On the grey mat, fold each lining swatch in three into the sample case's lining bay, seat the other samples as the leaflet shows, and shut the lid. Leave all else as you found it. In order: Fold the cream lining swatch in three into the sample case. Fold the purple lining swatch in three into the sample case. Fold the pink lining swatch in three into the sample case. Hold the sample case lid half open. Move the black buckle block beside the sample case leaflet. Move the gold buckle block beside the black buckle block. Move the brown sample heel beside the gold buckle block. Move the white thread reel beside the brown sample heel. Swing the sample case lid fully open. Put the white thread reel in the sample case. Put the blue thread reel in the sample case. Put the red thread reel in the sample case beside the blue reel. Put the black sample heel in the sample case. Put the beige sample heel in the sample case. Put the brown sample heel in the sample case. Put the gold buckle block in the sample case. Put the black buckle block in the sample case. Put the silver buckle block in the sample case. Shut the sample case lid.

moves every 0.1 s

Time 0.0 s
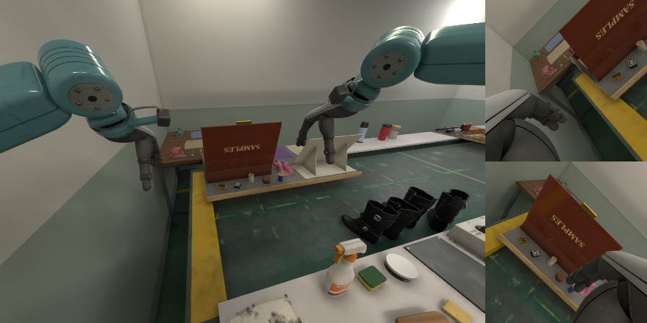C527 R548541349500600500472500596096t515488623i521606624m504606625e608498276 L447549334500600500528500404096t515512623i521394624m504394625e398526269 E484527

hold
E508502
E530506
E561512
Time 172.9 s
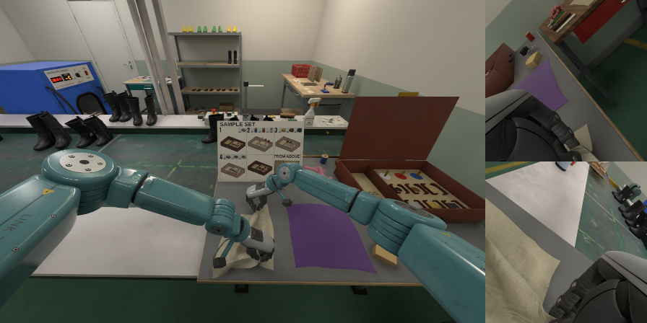C537 R514635353501600500403501523000t515535624i521548625m505549625e580574295 L514635306500600500400500497000t516458622i521445625m504446624e428550303 E500537

R499487502499495500500 L498487499t501492497
R499486501499495500500t502515495i499490496 L498486500500501500500i499507497
R498486502500495500500 L498486500
R498487502500495500500 L498487500500501501500
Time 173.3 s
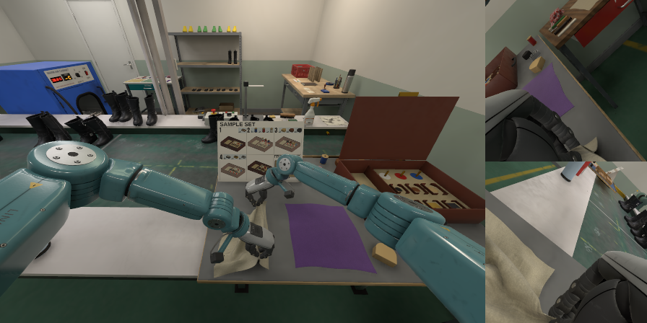C537 R513629354500600500401500515000t515534624i522547625m504548625e579572297 L513629306500600500400500498000t516458622i521445625m504446624e426546303 E500537

R498488502500495500500t501516495i498490496m500494498 L497488499
R498489502500495500500m500494497 L497489499500501500500
R498491501500496500500 L498491500m500502500
R498493501500497500500 L498493500499501500500
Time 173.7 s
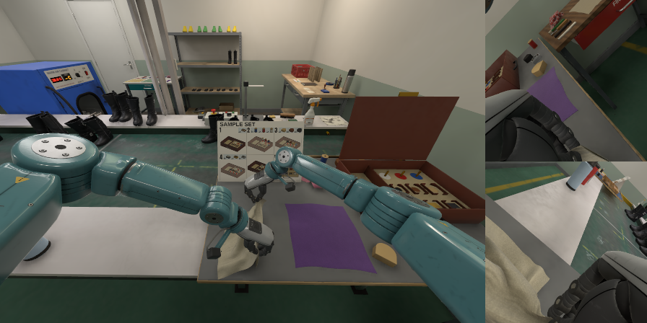C537 R512624355500600500400500508000t515535624i523546624m504547625e577569298 L512624306500600500400500500000t516458622i521445625m504446624e424543303 E500537

R499495501 L499495500
hold
hold
hold
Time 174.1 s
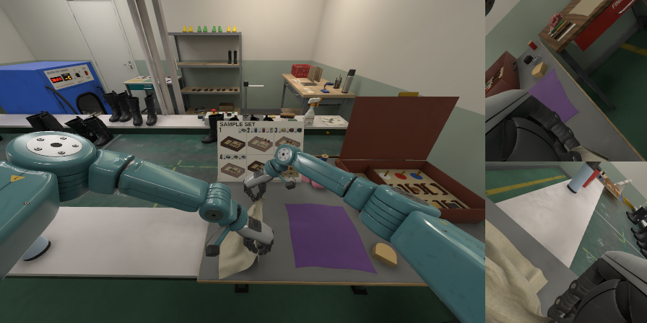C537 R512623355500600500400500507000t515535624i523546624m504547625e576569299 L512623306499600500400499500000t516458622i521445625m504446624e424542303 E500537

Li499508497
hold
hold
hold
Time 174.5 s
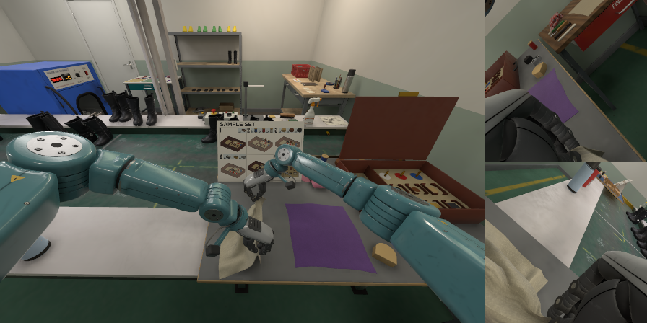C537 R512623355500600500400500507000t515535624i523546624m504547625e576569299 L512623306499600500400499500000t515458622i520445625m504446624e424542303 E500537

hold
hold
hold
hold
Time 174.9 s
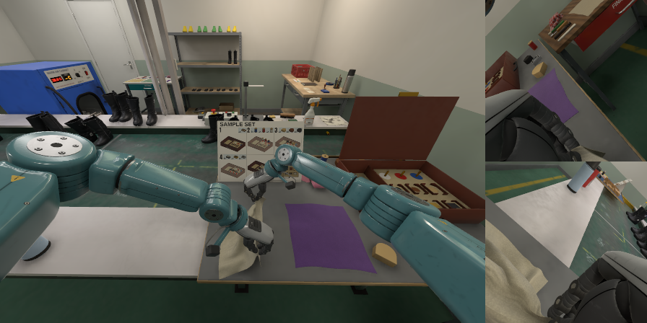C537 R512623355500600500400500507000t515535624i523546624m504547625e576569299 L512623306499600500400499500000t515458622i520445625m504446624e424542303 E500537

hold
hold
R500493501 L500493500
R500486501 L500486500
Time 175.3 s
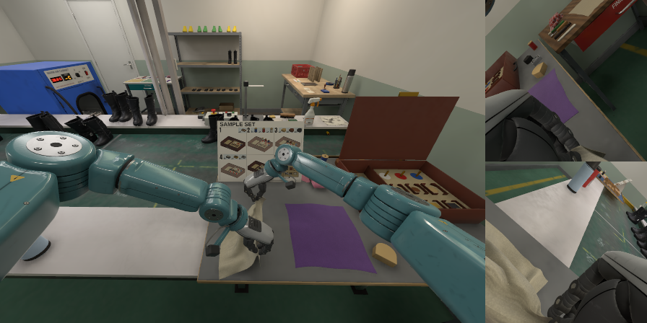C537 R512622355500600500400500507000t515535624i523546624m504547625e577568299 L512622306499600500400499500000t515458622i520445625m504446624e424541303 E500537

R500481501 L500481500e498485499
R500478501 L500479500
R501475502 L501476501
R501475503 L501474501
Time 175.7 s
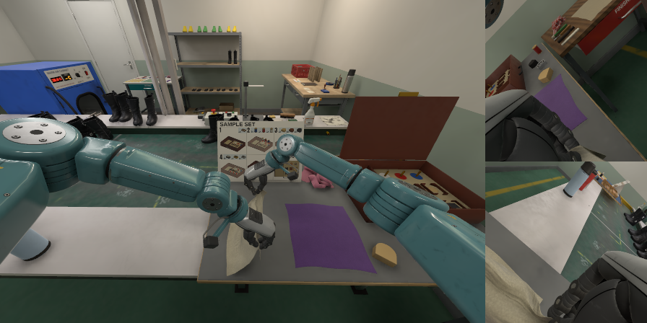C537 R512612356500600500400500507000t515535624i523546624m504547625e578564300 L512613306500600500400500500000t515458622i520445625m504446624e423535302 E500537

R500473503e501484504 L501473501
R500472503e501483504 L501472502
R501472503 L501472502
R502473503 L503473502
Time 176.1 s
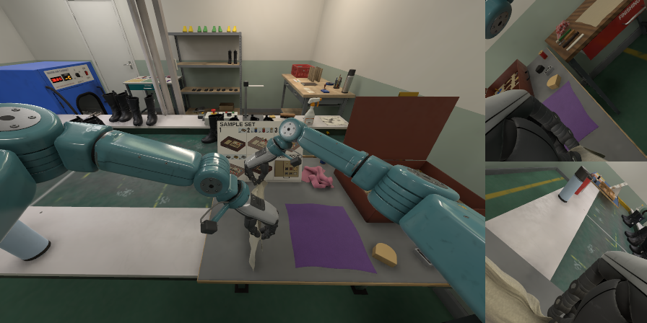C537 R512600357500600500400500507000t515535624i523546624m504547625e578558302 L512600307499600500400499500000t515458622i520445625m504446624e421530301 E500537

R505474504500499500500 L506473503
R508475505 L508474504e505485498
R510475505500498500500 L510476504e507487499
R512477505 L513478504
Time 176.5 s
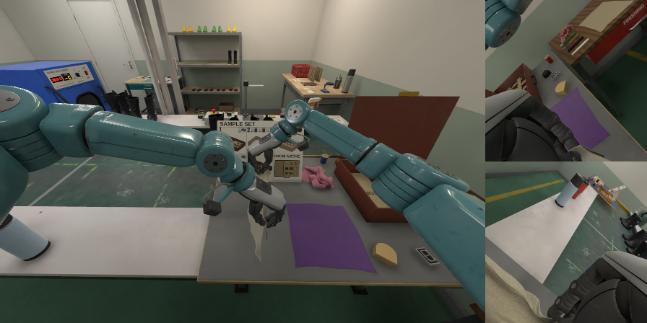C537 R516589359500600500400500505000t515535624i523546624m504547625e578552303 L516589308500600500400500500000t515458622i520445625m504446624e423524300 E500537

R513479504500499500500 L513480505
R513482504 L513482504501499500500
R512485504500499500500 L512484504
R510488503 L509487503
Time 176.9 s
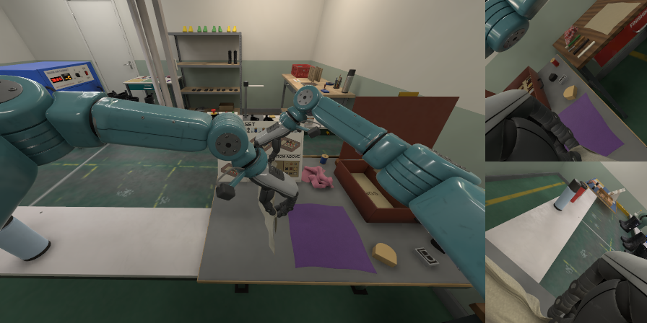C537 R521581360500600500400500504000t515535624i523546624m504547625e579547303 L521581310499600500400499499000t515458622i520445625m504446624e427521301 E500537

R506493502 L505493502
R502498501
hold
hold
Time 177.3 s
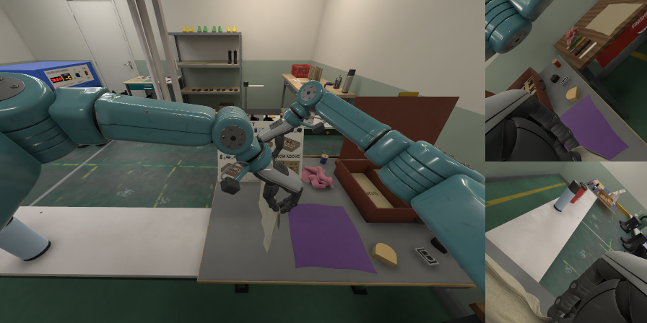C537 R522580361500600500400500503000t515535624i523546624m504547625e579546303 L522579311499600500400499499000t515458622i520445625m504446624e428521301 E500537

L500500500
hold
hold
hold
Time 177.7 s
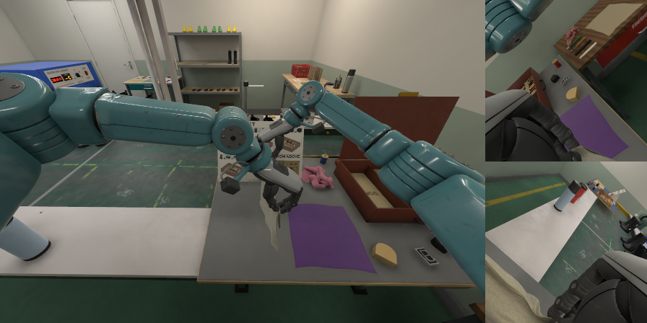C537 R522580361500600500400500504000t515535624i523546624m504547625e579546303 L522579311500600500400500499000t515458622i520445625m504446624e428521301 E500537

hold
hold
hold
hold
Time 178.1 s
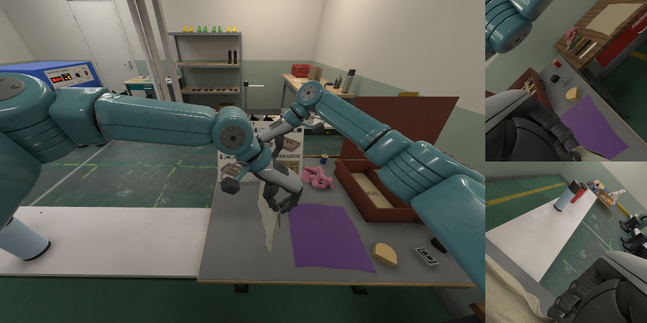C537 R522580361500600500400500503000t515535624i523546624m504547625e579546303 L522579311499600500400500499000t515458622i520445625m504446624e428521301 E500537

hold
hold
hold
hold
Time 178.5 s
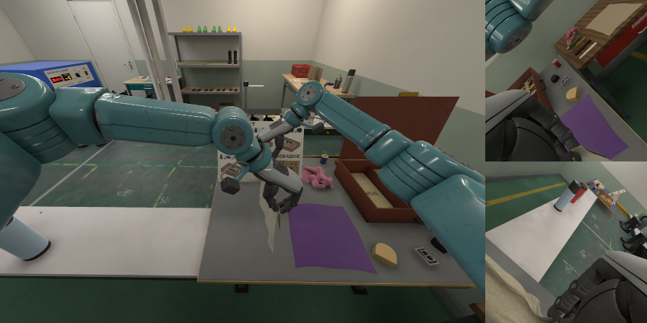C537 R522580361500600500400500503000t515535624i523546624m504547625e579546303 L522579311499600500400499499000t515458622i520445625m504446624e428521301 E500537

hold
hold
hold
hold
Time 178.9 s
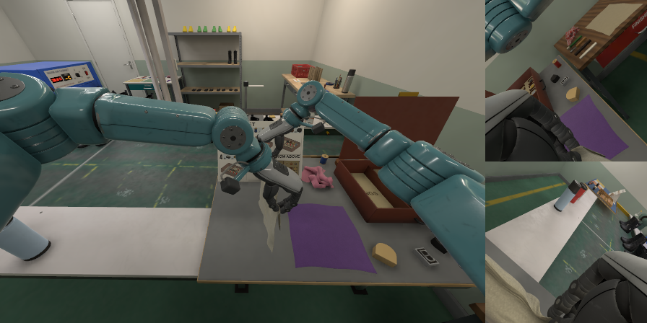C537 R522580361500600500400500503000t515535624i523546624m504547625e579546303 L522579311499600500400499499000t515458622i520445625m504446624e428521301 E500537

hold
hold
hold
hold
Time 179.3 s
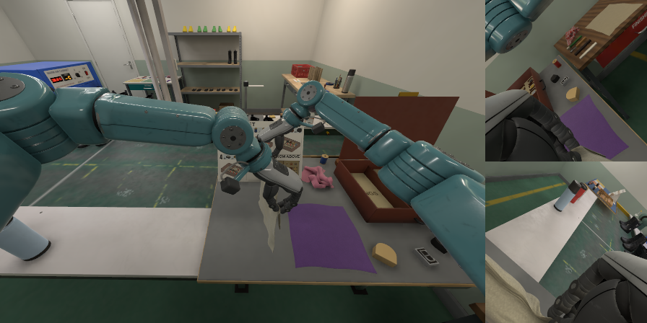C537 R522580361500600500400500503000t515535624i523546624m504547625e579546303 L522579311499600500400499499000t515458622i520445625m504446624e428521301 E500537

hold
hold
hold
hold
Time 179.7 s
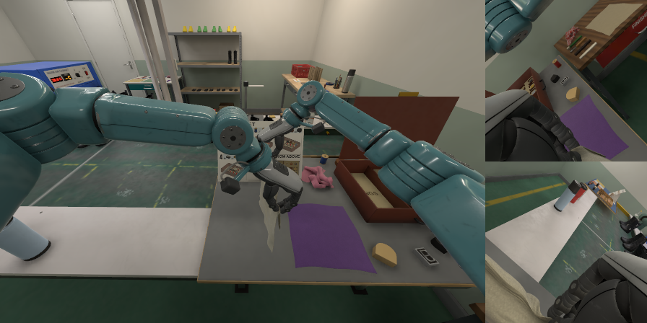C537 R522580361500600500400500503000t515535624i523546624m504547625e579546303 L522579311499600500400500499000t515458622i520445625m504446624e428521301 E500537

hold
hold
hold
B501497500
B502491502
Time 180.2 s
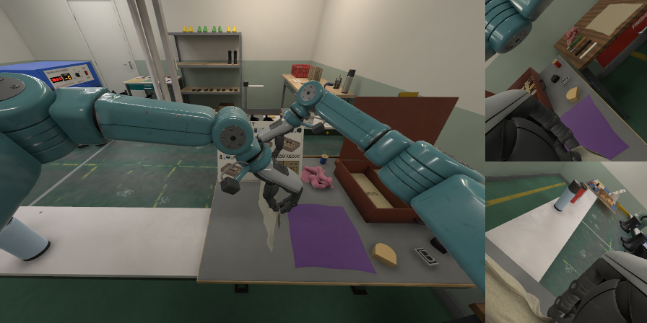C537 R522580361500600500400500504000t515535624i523546624m504547625e579546303 L522579311500600501400500499000t515458622i520445625m504446624e429521301 E500537

B504481504
B506472506
B508463507
B509455509
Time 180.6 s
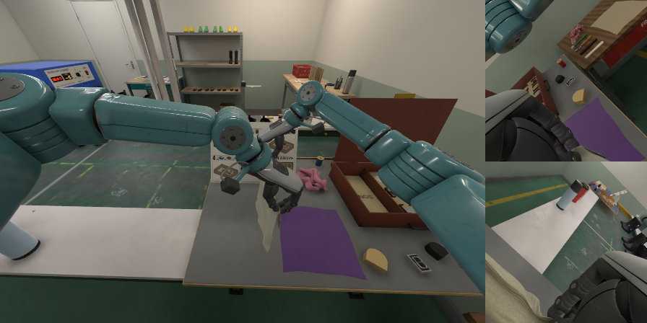C537 R522580361500600500400500504000t515535624i523546624m504547625e577546302 L522579311500600501400500499000t515458622i520445625m504446624e427521301 E500537

B511449510
B512444511
R501500501 B513440512
B514437513
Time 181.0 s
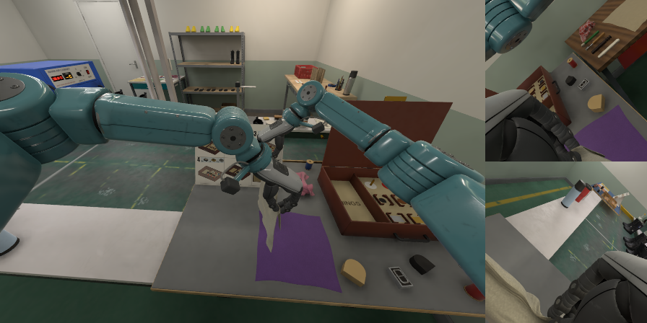C537 R522580361500600500400500504000t515535624i523546624m504547625e576546302 L522579311500600501400500499000t515458622i520445625m504446624e425521301 E500537

B515435513
B515435513
B514436513
B513438513
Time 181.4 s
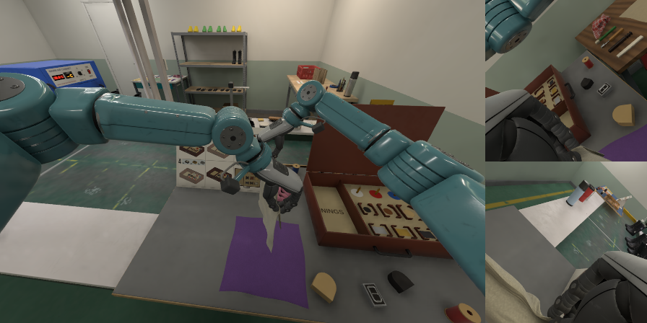C537 R522580361500600500400500503000t515535624i523546624m504547625e576546302 L522579311499600500400499499000t515458622i520445625m504446624e425521300 E500537

B513442512
B512448510
B510454509
B508461508
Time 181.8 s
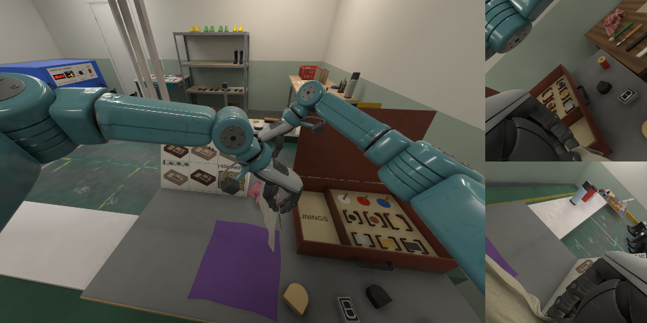C537 R522580361500600500400500503000t515535624i523546624m504547625e577546302 L522579311499600500400499499000t515458622i520445625m504446624e426521300 E500537

B507468507
B505477505
B503487502
B501495501
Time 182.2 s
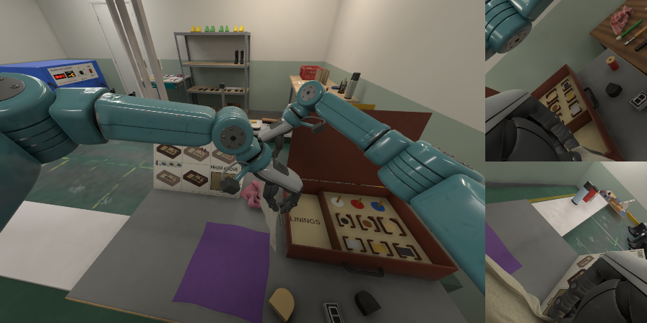C537 R522580361500600500400500503000t515535624i523546624m504547625e578546303 L522579311499600500400499499000t515458622i520445625m504446624e428521301 E500537

hold
hold
hold
hold
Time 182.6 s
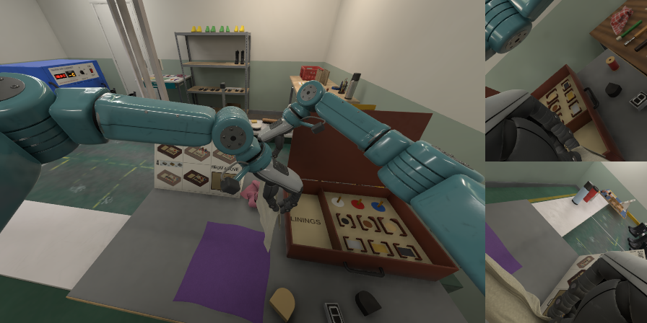C537 R522580361500600500400500504000t515535624i523546624m504547625e579546303 L522579311499600500400499499000t515458622i520445625m504446624e428521301 E500537

hold
hold
hold
hold
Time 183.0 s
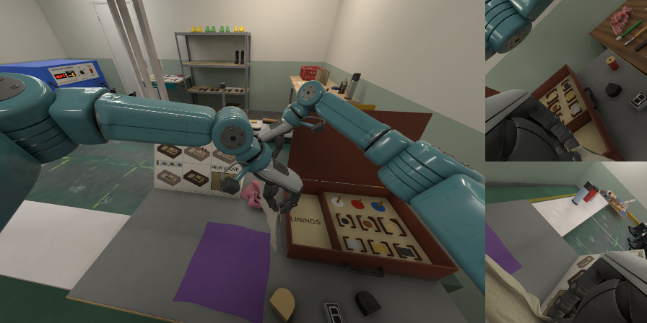C537 R522580361500600500400500503000t515535624i523546624m504547625e579546303 L522579311499600500400500499000t515458622i520445625m504446624e428521301 E500537

hold
hold
hold
R502498501 L501498502
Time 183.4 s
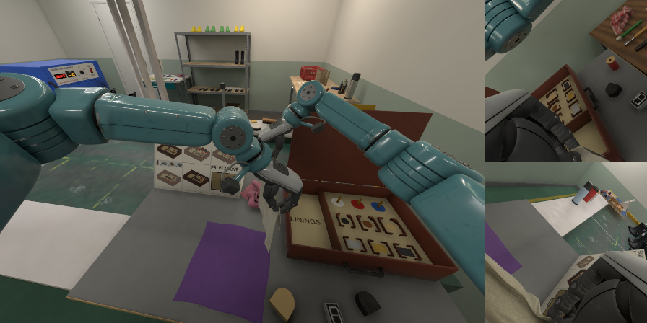C537 R522579361500600500400500503000t515535624i523546624m504547625e579546303 L522579311499600501400499499000t515458622i520445625m504446624e428521301 E500537

R504495503500501500500 L503495503500501500500
R506493504500502500500 L505494504
R507493504 L505493504500502500500
R508493505500502500500 L506493505
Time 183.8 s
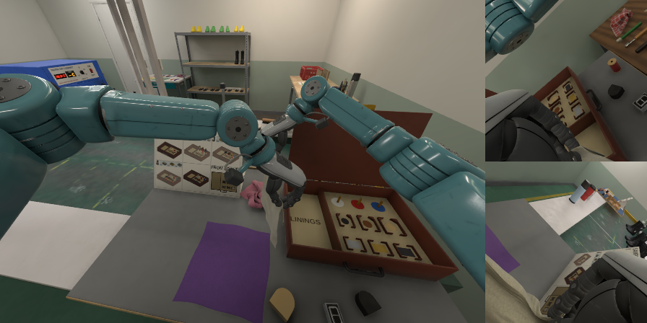C537 R525577363500600500400500506000t515535624i523546624m504547625e579545303 L524577313499600501400499502000t515458622i520445625m504446624e430521301 E500537

R509493505500502500500 L506493505500502500500
R510493505500502500500 L508492505
R511492505500502500500 L508492505500502500500
R512493504500502500500 L509493505
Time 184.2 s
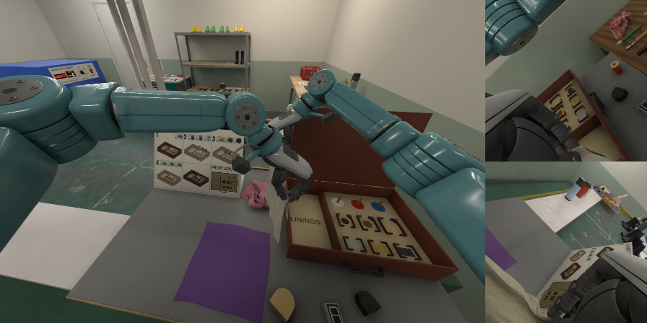C537 R529573365500600500400500509000t515535624i523546624m504547625e579543303 L527573315499600500400499504000t515458622i520445625m504446624e434522302 E500537

R513494504501502500500 L510495505500502499500
R514496504501503500500 L511496504500502499500
R515497504500503500500 L511498504500502500500
R515499503500502500500 L512499504500502500500
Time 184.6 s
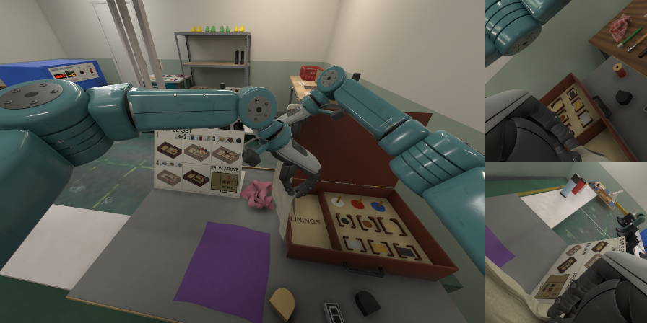C537 R536572367500600500401500513000t515535624i523546624m504547625e582541302 L532572317500600500400500507000t515458622i520445625m504446624e439523303 E500537

R516500503500502500500 L513499503500502500500
R517501502500503499500 L513500503500502500500
R518500502500503499500 L514500502500502500500
R518500502500502500500 L515500502500502500500e517501499
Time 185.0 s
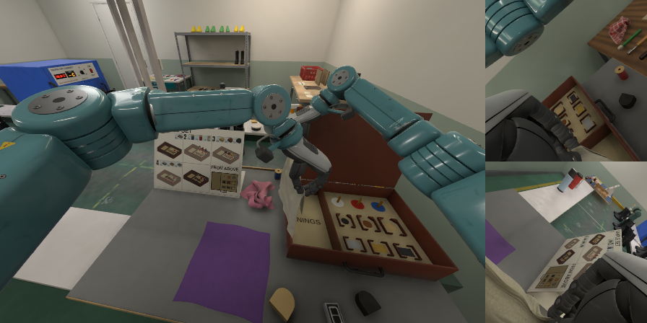C537 R543572368500600500401500516000t515535624i523546624m504547625e585541301 L538572318500600500401500510000t515458622i520445625m504446624e445525303 E500537

R518500502500502500500 L515500502500502500500e516499498
R518500501500502500500 L515500501
R518500500500502500500 L515500500501502500500
R518501500500502500500 L515500500
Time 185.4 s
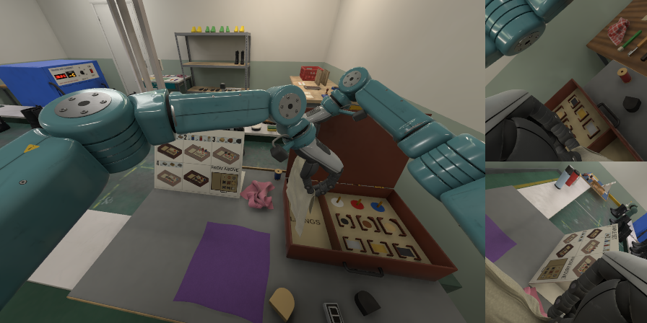C537 R551572368500600500402500519000t515535624i523546624m504547625e588542300 L545572319500600500401500513000t515458622i520445625m504446624e453526302 E500537

R517500501500502500500 L514500501500501500500
R516500500500502500500 L513500501500501500500
R514500499 L513500499500502499500
R513500499500501500500 L512500499
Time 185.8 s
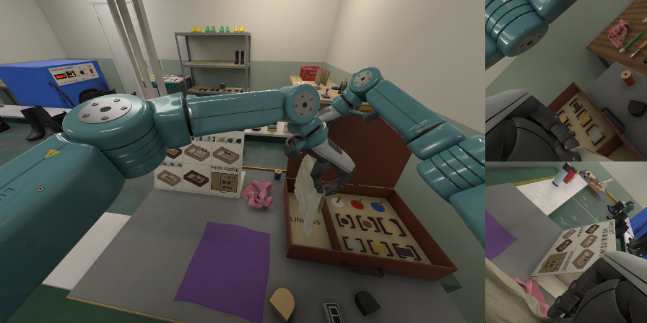C537 R558572368500600500402500521000t515535624i523546624m504547625e591542299 L551572319500600500401500515000t515458622i520445625m504446624e459527301 E500537

R511500500 L509500500500501500500
R507500500500501500500 L505500500
hold
hold
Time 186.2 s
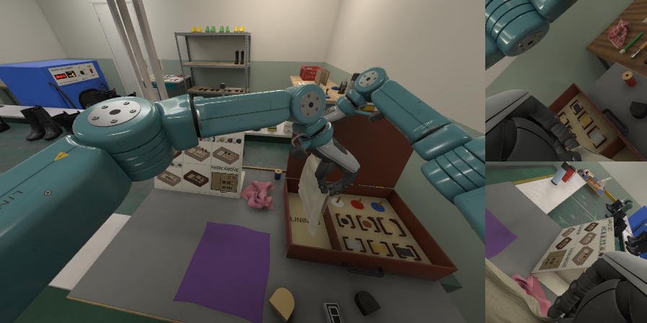C537 R560572368500600500403500523000t515535624i523546624m504547625e593542298 L552572319500600500401500516000t515458622i520445625m504446624e462528301 E500537

hold
hold
hold
hold
